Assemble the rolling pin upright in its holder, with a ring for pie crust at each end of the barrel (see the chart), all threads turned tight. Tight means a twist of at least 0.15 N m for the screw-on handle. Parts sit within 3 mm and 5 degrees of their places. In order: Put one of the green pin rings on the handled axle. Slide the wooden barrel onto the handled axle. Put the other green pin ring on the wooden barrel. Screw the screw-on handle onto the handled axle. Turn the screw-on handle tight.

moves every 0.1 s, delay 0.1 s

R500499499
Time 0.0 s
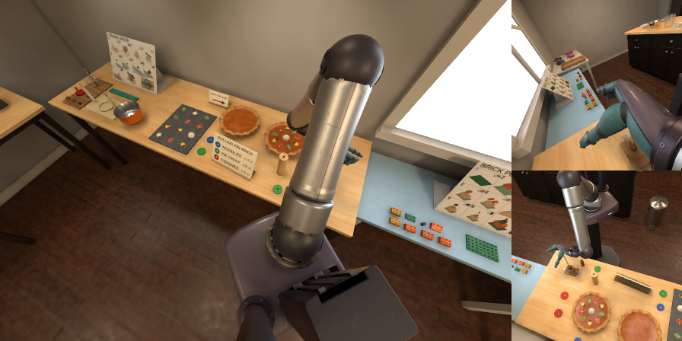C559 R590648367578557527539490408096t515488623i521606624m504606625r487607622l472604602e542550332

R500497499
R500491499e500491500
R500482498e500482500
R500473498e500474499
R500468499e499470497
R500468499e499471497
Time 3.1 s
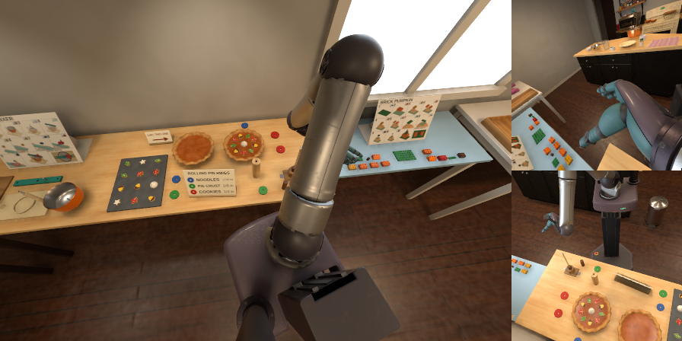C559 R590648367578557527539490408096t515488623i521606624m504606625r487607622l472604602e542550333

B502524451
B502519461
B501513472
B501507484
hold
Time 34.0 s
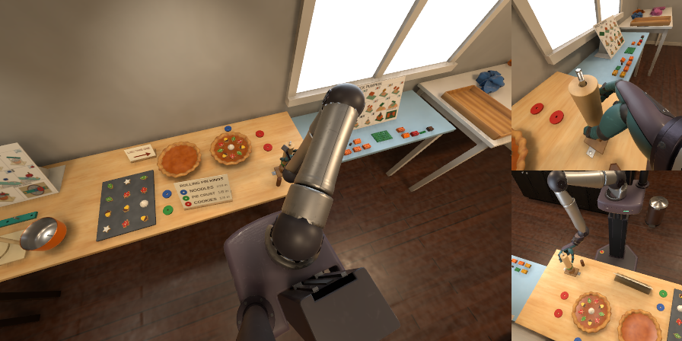C559 R542706395465573559586500550063t515508625i524586626m506585625r490540565l478540559e556585351

Rt500501500r500500502l501500501
hold
Rl500499501
R501497497
R504492493
R506485485
R509478477
R502479466500499499500
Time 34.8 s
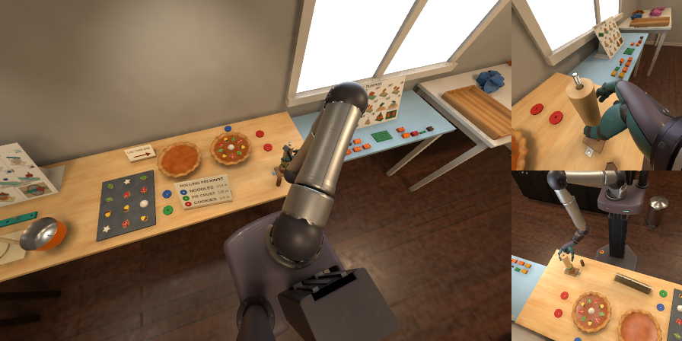C559 R543702391465573559586500550062t515508625i524586626m506585625r490540566l478539560e558582349

R490487456500498499500
R474500450499497499500
R461512451499496499500
R453520456499495499500
R449525460499495499500
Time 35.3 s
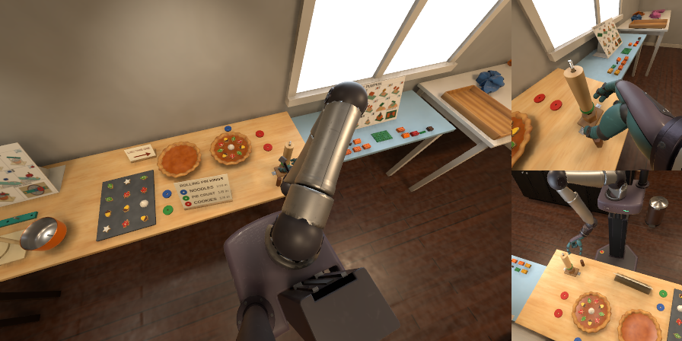C559 R533702373464574557584499554062t515508625i524586626m506586625r490540566l478539560e555587353

R447526463499495499500
R446527465499495499500
R445526467499495499500e466561517
R443525469498495499500
R442524470498495499500
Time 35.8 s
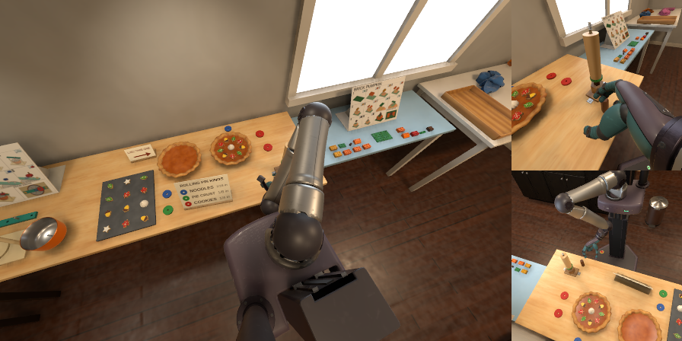C559 R511713359461575553580499560062t515508625i524586626m506585625r490540566l478539560e542612361

R440522471498495499500
R439520472499495499500
R438518473499495499500
R438516474498494499500
R437513475498494499500
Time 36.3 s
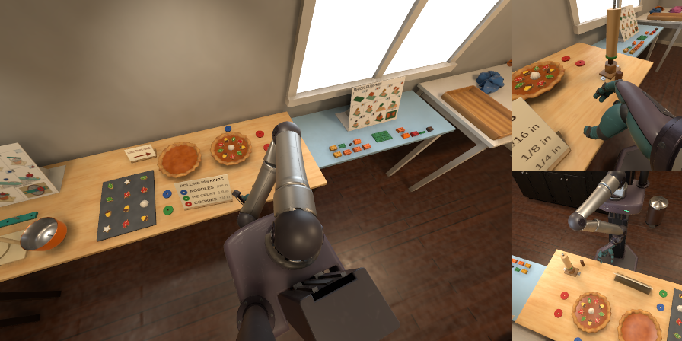C559 R486722347459577548576499565062t515508625i524586626m506585625r490540566l478539560e523632361

R436510476498494498500e454529490
R435507477498494498500
R435504478498494499500
R434501480498494499500
R434499481499494499500
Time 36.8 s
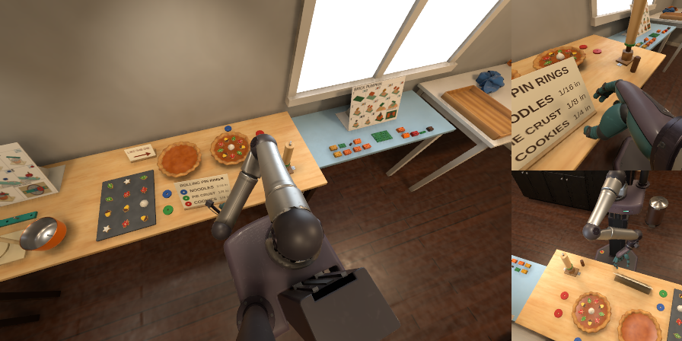C559 R461725339458580543571499571062t515508625i524586626m506585625r490540566l478539560e507640358

R433497482499494499500
R433494483498495499500e458505482
R433493485498495499500
R434492486498495499500
R433492488499495500500
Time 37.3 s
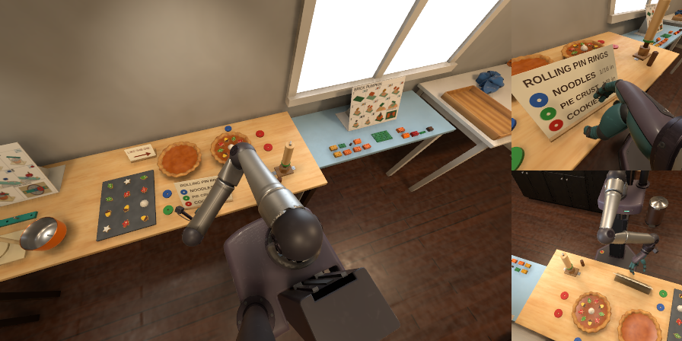C559 R430723331457582538565499576062t515508625i524586626m506585625r490540566l478539560e485643348

R433494489499495500500
R432496490499496500500e461500473
R432500491499497500500
R433504492499497500500
R436509493
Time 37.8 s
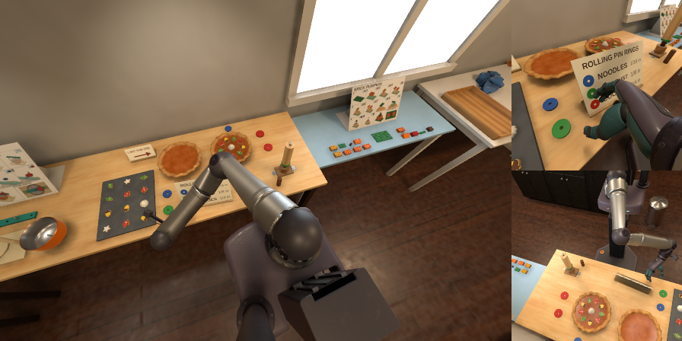C559 R402723327456583535561500579062t515508625i524586626m506585625r490540566l478539560e469643336

R441513495
R451514496
R464512498500499500500
R478507499
R490504499
